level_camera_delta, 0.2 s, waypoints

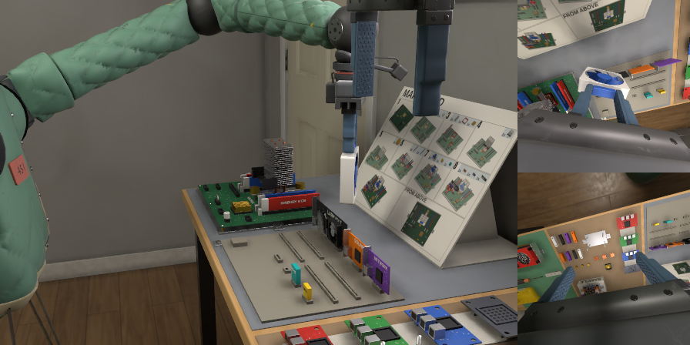R 122 72 513, 0 100 0, -26 0 97, 110. L 167 237 1008, 0 100 -1, -25 -1 -97, 39. Base. Camera 435, -1 28 96, 100 2 0

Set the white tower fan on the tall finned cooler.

R500500500500500500500 L482494509500519501490 B500500500
